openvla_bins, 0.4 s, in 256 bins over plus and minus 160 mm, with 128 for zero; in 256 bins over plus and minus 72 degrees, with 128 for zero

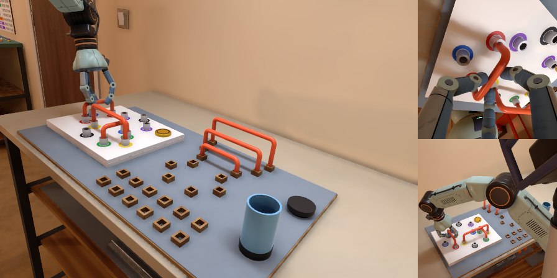R -337 -115 864, 11 97 22, 75 6 -65, 24, tips 0 -8 144, 21 16 147, -21 16 147. Base. Camera 362, 9 -91 -40

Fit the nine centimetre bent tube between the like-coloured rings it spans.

128 130 129 128 128 128 16 128 126 130 128 128 128 128 129 128 128 128 128
